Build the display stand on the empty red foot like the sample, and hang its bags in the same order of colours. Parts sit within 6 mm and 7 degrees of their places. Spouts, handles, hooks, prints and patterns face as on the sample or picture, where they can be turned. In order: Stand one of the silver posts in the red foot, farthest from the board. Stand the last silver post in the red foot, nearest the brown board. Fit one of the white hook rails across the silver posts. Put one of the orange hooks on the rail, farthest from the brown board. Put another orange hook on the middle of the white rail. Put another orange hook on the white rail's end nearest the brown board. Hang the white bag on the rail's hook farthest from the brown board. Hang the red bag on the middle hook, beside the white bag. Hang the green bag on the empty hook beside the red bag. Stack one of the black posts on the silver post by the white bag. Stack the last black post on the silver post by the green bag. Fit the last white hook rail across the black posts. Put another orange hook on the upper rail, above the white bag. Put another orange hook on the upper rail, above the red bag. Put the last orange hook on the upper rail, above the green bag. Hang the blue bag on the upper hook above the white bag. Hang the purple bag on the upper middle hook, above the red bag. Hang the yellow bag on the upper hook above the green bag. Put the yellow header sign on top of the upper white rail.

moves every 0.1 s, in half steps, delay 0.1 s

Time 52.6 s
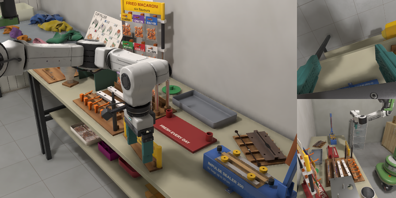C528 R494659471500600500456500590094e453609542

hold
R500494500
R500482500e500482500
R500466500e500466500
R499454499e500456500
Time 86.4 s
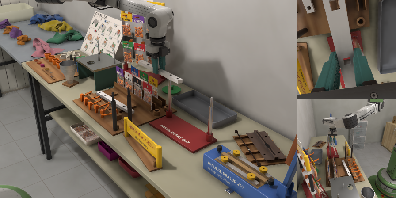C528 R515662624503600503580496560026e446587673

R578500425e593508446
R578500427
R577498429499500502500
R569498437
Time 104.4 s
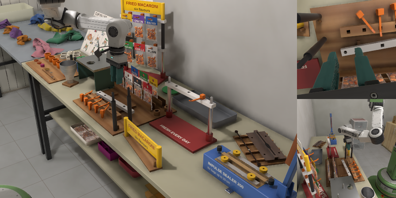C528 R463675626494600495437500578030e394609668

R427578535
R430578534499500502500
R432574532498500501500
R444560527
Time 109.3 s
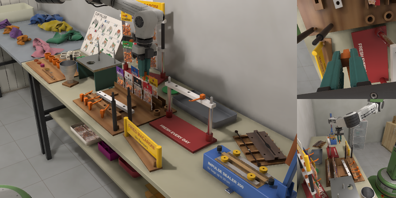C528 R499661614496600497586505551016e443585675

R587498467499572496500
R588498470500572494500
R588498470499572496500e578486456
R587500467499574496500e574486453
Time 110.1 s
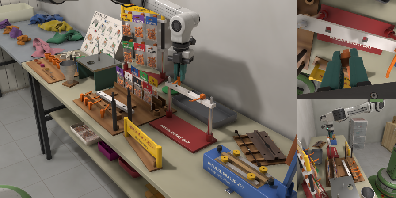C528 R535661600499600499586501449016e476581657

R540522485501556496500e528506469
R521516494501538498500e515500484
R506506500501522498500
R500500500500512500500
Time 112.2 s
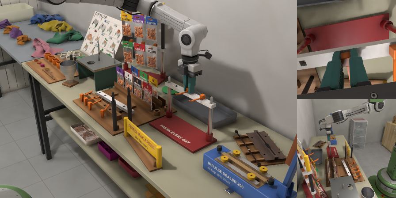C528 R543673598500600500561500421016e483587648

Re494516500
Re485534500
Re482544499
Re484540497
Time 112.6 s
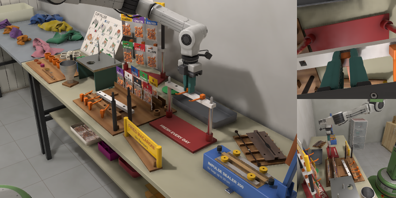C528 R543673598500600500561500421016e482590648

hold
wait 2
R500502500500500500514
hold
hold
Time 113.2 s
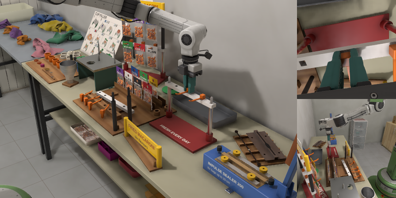C528 R543673598500600500561500421016e480595647

hold
hold
R498490499
R498478499
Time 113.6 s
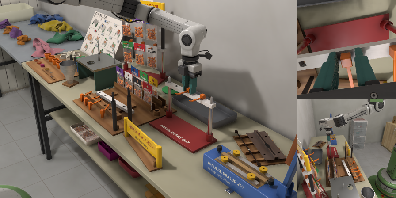C528 R543673598500600500561500421030e480595647

R495462503
R492448506500496500500
R478452512498492501500
R461472520498488501500
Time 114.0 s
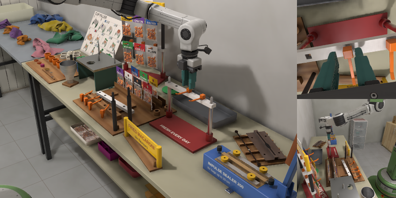C528 R542666598501600500562500421030e479592650

R439490532498486501500
R422496540498484501500e431502557
R409498546498484501500e417502561
R404500551497484503500e408504558
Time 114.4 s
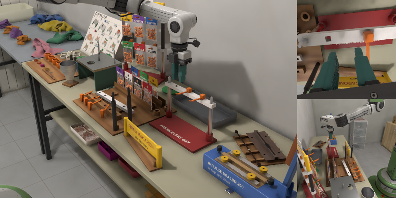C528 R530662605500600498569499428030e469592660

R399502552497484503500e401504554
R399500554497484503500
R399500552497484503500
R398500549497484503500
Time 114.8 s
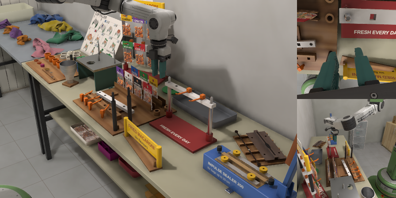C528 R509662616499600496577498437030e448592671

R396510540498484501500
R397522532498484501500
R400540521499486504500
R405556510499486504500
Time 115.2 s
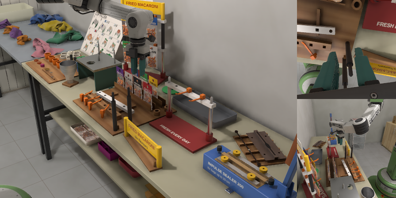C528 R487665625499600494584497447030e422593677

R412568503497488503500
R415574500497488503500
R419578499499488502500
R421582498499488502500
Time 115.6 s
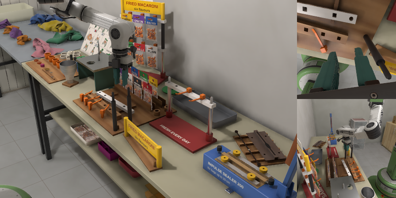C528 R468678626498600492589498455030e403598675

R425580499498488501500
R432578499497486503500
R447562497499486504500
R465540498499490502500
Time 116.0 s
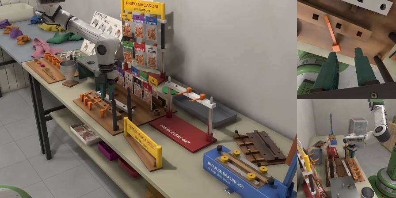C528 R452696626497600490593499464030e388603669

R481520501
R492510500500498500500
hold
R500500500
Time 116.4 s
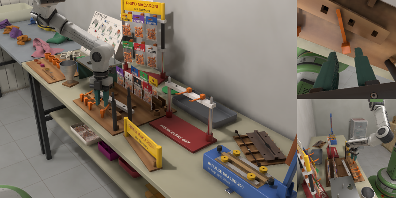C528 R447702625497599490595500468030e384605666

hold
hold
R500508500499500502500
R500518500
R499532498
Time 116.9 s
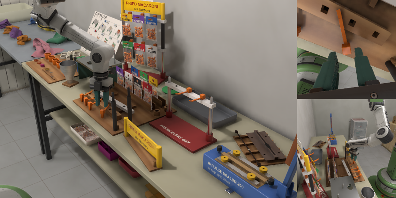C528 R447703625496599490595500468030e385605666

R499542496
R497538495
R499524496
R498510499
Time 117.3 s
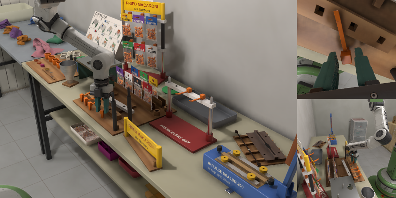C528 R447711624496599490595500468030e386609665

R500504500
Re497504497
R500500500500500500470
hold
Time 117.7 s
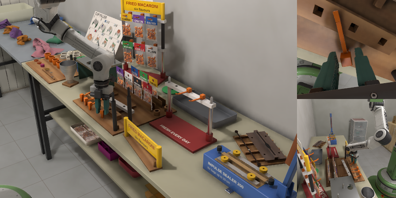C528 R447712624496599490595500468030e387610664

hold
hold
hold
hold
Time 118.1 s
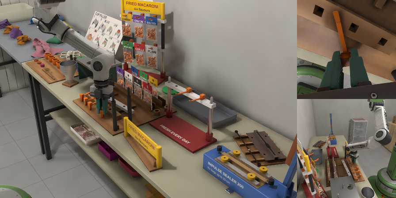C528 R447712625496599490595500468016e386610664

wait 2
R500486500
R502470499
R509446498499494502500
R520424497501486502500e495482509
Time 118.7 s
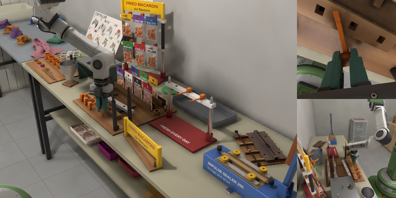C528 R447709624496599490595500468016e386609665

R539406495503474503500
R559398492503460503500
R572396490503446503500
R579396488505438506500
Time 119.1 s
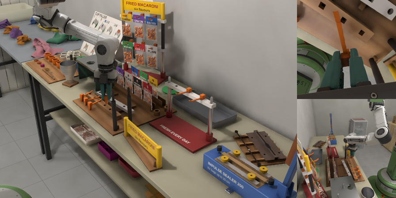C528 R455690624496600491599502487016e387607667

R583398487505434506500
R587406488505430504500e584542491
R587424488505428504500e594526498
R585444487505428504500e608490515
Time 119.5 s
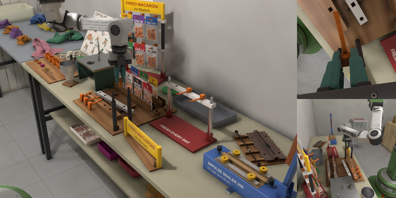C528 R472669621497600493594505534016e401613666

R587468488505430504500e609480513
R587486488503430503500e599486504
R587496486504428501500e590494493
R587500488504428501500e583506481
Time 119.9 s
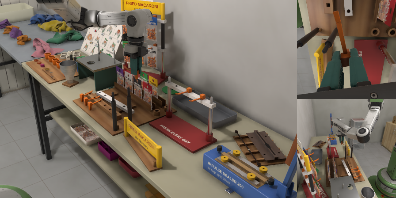C528 R490661619497600494564506576016e424611668

R587500488504428501500e575516470
R587500488504430499500e574514469
R585500487504430499500e575492478
R584500489504428499500e575486478
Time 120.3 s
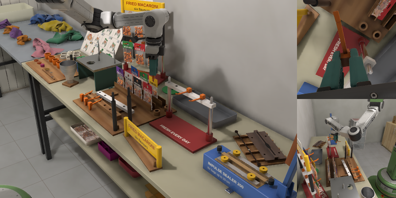C528 R509661616498600496517504598016e441613663

R582502491504428499500e567496470
R574508490504432499500e557508462
R555516491502438499500e537514467
R535522496502448499500
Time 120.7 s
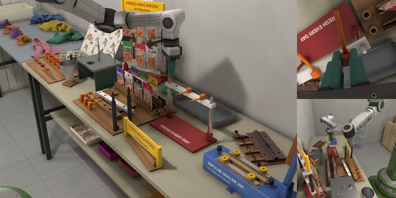C528 R526662614499600499466501594016e456612657

R517516499502464499500
R506504500501478498500
hold
R499498502500496500500
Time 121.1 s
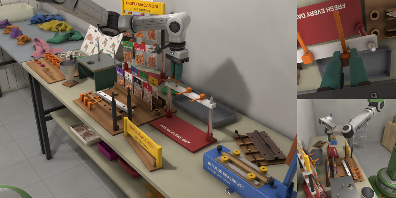C528 R531665613500600500441500580016e459614653

R500500500
hold
hold
R498506499
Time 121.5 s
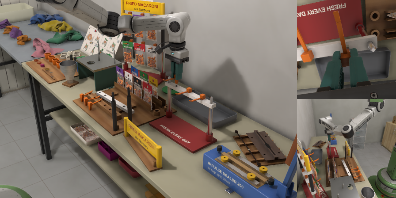C528 R531665613500600500439500579016e459615653

R498512499
R500518500
R501522498
R499524498
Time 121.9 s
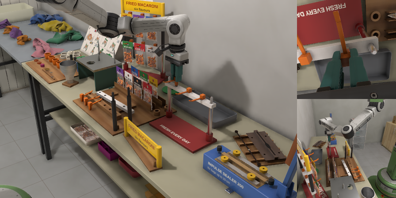C528 R531668614500600500439500579016e458616652

R498522499
R499520502
R500518500
R500512500
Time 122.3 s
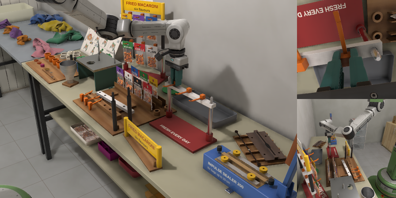C528 R531672613500600500439500579016e457618651

hold
hold
R500502500500500500514
hold
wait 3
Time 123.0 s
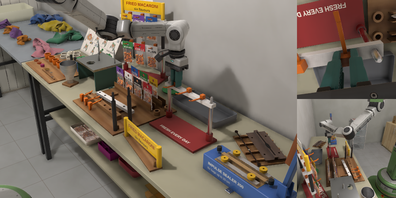C528 R531673613500600500439500579017e457618651

hold
hold
hold
R498492499
R498480499
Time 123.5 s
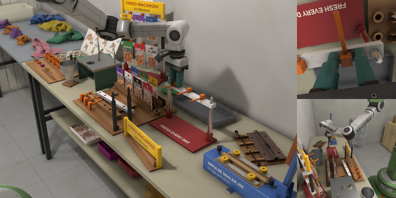C528 R531673613500600500439500579030e457618651

R497466503500502500488e505482512
R496450507500506500500e505474518
R488452519500514500500
R477468537500526500500
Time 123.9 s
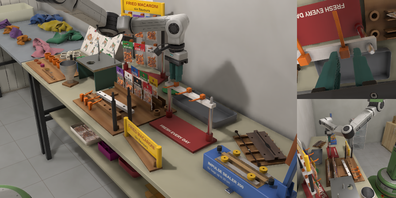C528 R530667614500600500441500581025e457615653

R468486553500534500500
R461496563500536500500
R457498567500536500500
R457498567500538500500e445480538
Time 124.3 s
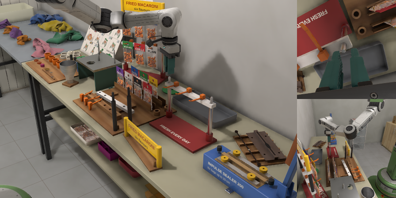C528 R523663626500600500463500593018e449612660

R459500567502538501500e448476537
R459500567500536500500e447478530
R459500567499536502500
R458500567499538502500
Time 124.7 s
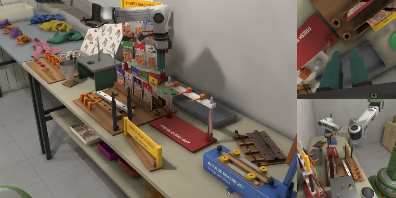C528 R514662641500600500490500599018e437608667

R458500567500538500500
R458498567500538500500
R459498567500536500500
R459500567500536500500
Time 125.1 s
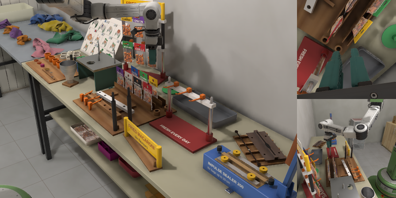C528 R505662655500600500518500598018e425604672

R458500567500538500500e452474515
R458502567502538501500e454472514
R459514567502538501500e456482508
R459532567500538500500e460494501
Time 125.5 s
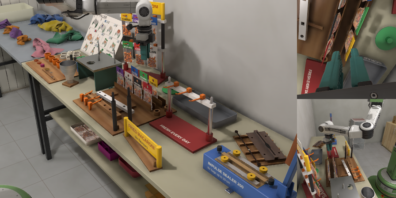C528 R496663669500600500544500590018e415599675

R460546565500536500500
R462558560500536500500
R469556547500538500500
R480540532500538500500
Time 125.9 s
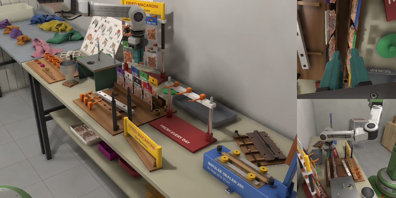C528 R488674683500600500567501575018e408600674

R489520518501532498500
R496506507501524498500
R499500502502514501500
hold
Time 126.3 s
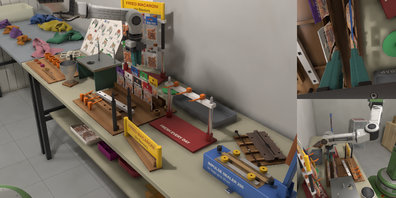C528 R486678686500600500581500559018e406601674

R501500498500502500500
hold
hold
R500498500
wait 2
R492500491
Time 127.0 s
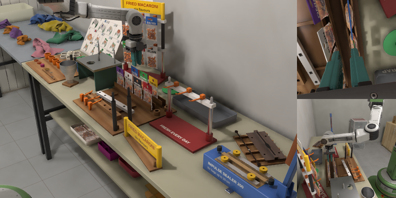C528 R486678686500600500582500557018e406600674

R485500481
R474504467
R469510457e466504494
R471524462
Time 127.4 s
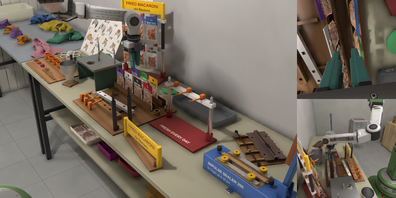C528 R483678683500600500582500557018e403601673

R479536473
R488548484
R495550494
R500540500
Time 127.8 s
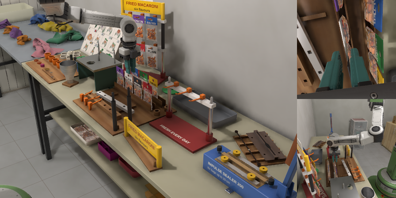C528 R478685676500600500582500557018e399605671

R500524500
R500510500
hold
hold
